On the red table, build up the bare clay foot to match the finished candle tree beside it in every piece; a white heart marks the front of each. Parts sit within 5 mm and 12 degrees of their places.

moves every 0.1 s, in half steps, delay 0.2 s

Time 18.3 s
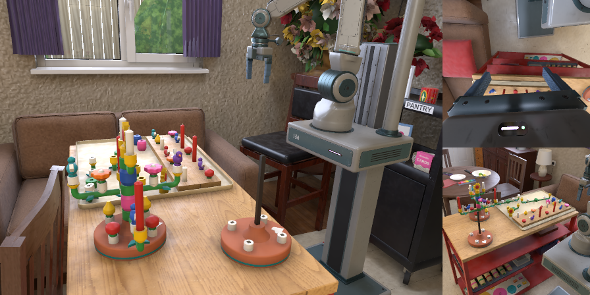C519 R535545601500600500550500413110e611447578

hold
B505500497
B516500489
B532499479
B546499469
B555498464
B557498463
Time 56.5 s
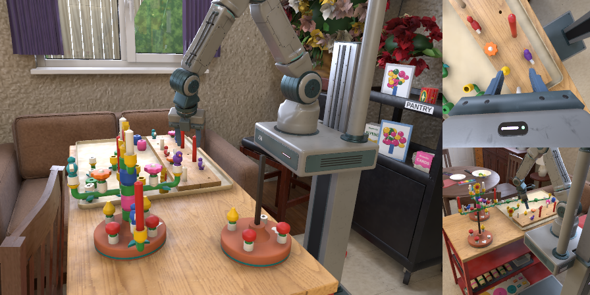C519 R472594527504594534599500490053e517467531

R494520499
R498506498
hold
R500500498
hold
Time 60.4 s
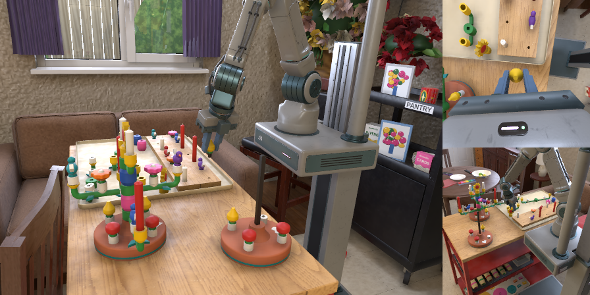C519 R494584491480594528582500558028e536460523

R577514402500448500500
R578520404498450500500
R578528406498450500500
R574536408500452500500e521532440
R567548415500454498500e519538437
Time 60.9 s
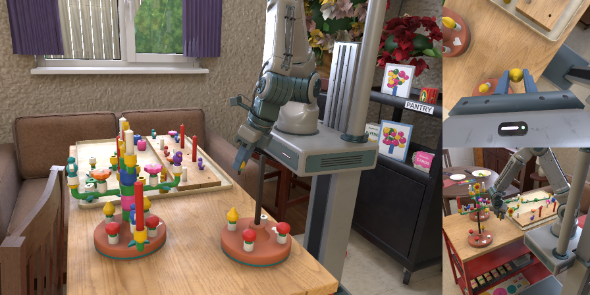C519 R515587466469594516547500588028e542463512

R556556429498460500500
R536550455498476500500
R518538479498490500500
R505520494
hold
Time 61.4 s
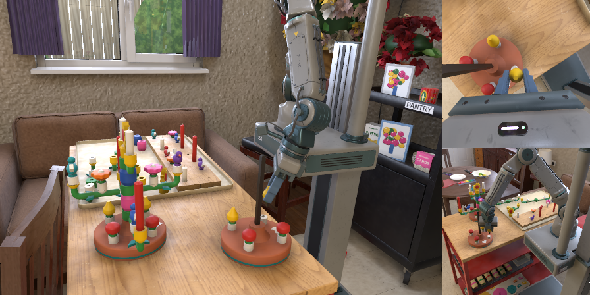C519 R531600446466594504512500599028e547473496

hold
hold
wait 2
R496500502
R494500501
R492502501
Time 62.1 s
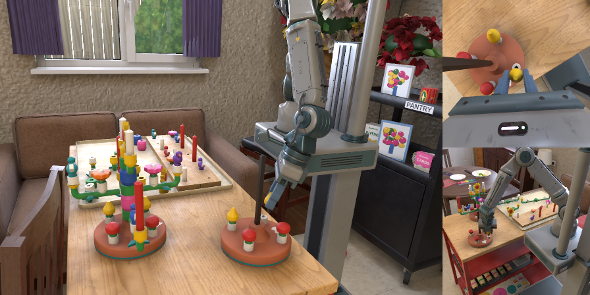C519 R532602445466594503511501599028e547474494

R490504501
R490504501
R490504501
R492506501
R496510502
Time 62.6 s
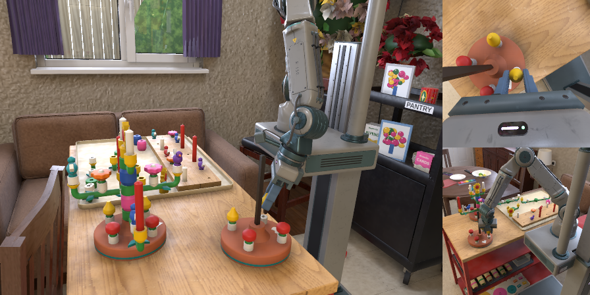C519 R529603445466594503511501599028e546475494

R498510500
R500510500
R500510500
R500512500
R500512500
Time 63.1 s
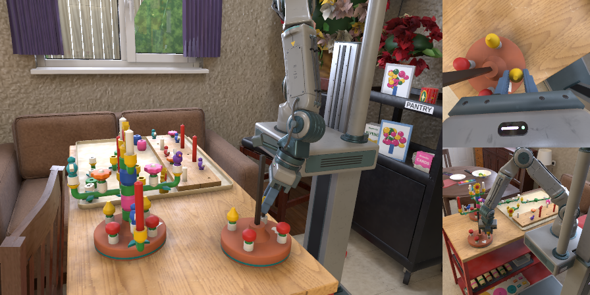C519 R528606446466594503511501599028e545476493

R500510500
R500510502
R498510502
hold
R500502500
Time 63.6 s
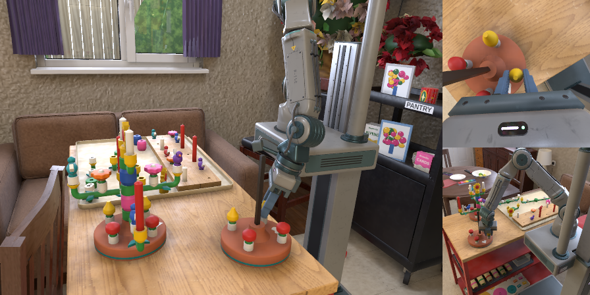C519 R528609446466594503511501599028e545478491

R500500500500500500515
hold
hold
hold
hold
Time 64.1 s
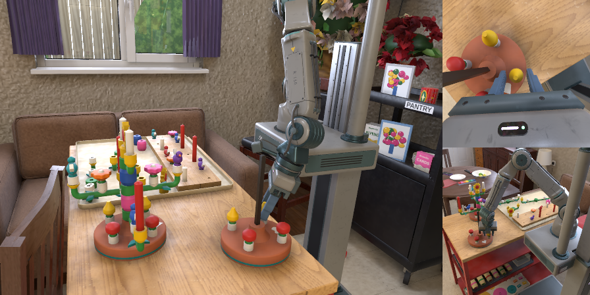C519 R528609446466594503511501599043e545478491

hold
R500484500
R498464504
R491442515
R481432531
R465436559
R446448586
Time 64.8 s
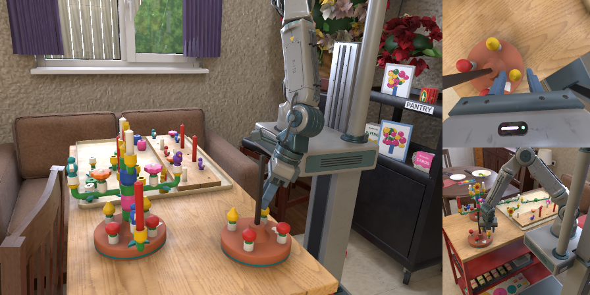C519 R527600447466594503511501599043e545474495

R433462601502500500500
R427474604502502500500
R425482604502506502500
R423488604502512504500
R421492604501516506500
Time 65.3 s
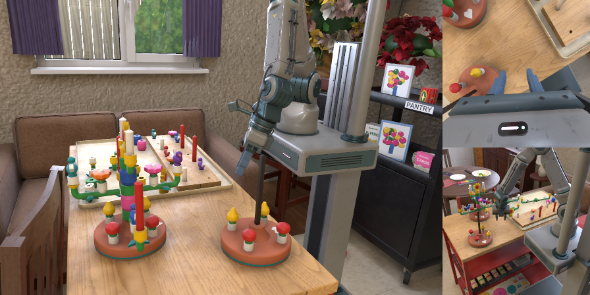C519 R511589471466594503512501599043e543461515

R417494601501518506500
R415498599501520506500
R413500597503522506516
R411502597503524508500
R410504595503524508500
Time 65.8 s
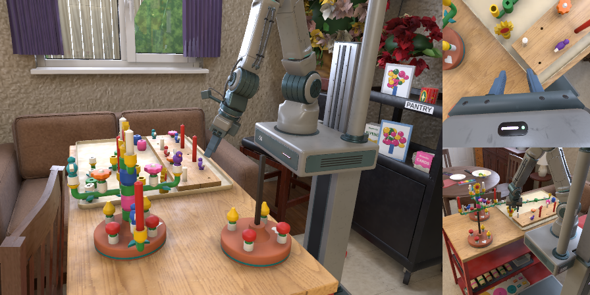C519 R490588498462592510527501596045e540457527

R408506592503524508500
R406508590503526508500
R404510588505528508500
R402512586505528508500
R400514584505528508500
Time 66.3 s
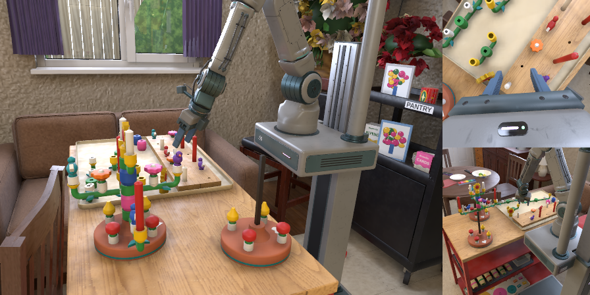C519 R465589523460589522548500588059e530459530

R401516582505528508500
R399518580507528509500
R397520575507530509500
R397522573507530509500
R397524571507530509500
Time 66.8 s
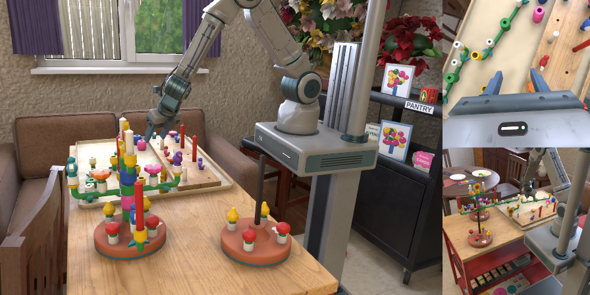C519 R439594545461584537569500572059e514469532

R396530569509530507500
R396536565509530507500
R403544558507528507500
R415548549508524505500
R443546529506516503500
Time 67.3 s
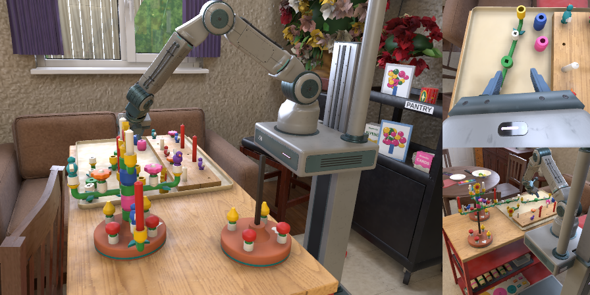C519 R412602564469579553586500550059e494489537

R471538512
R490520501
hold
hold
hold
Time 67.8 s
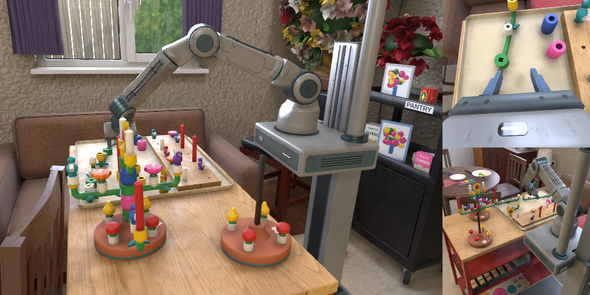C519 R402611570474577559591499542059e483507539

hold
hold
R485500509
R470502518
R456506524500502500500
R452512526
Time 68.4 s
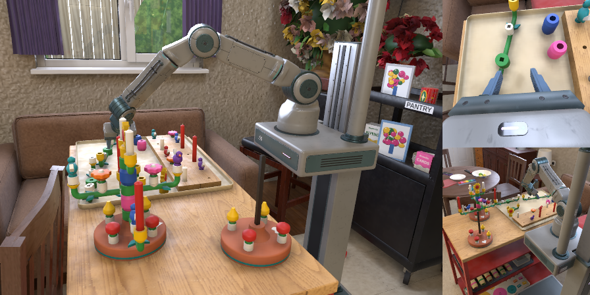C519 R401611571473576559591500542059e483507540

R456522524
R464534521
R479534510500500502500
R494526503
R500512500
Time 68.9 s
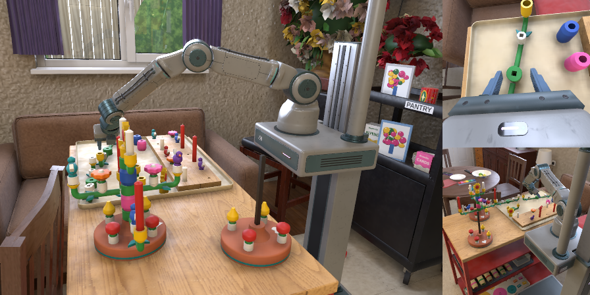C519 R390616577474577559591499541059e478521546

R500506500
hold
R500500500500500500460
R500498500500500500460
R500498500500500500460
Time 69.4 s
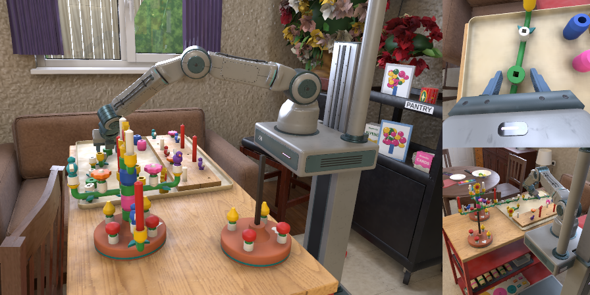C519 R389620577473576559591500541059e477524546

R500500500500500500490
R500500500500500500490
R500500500500500500490
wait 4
R500482500
R504462496
R518434481
R537418461500498500500
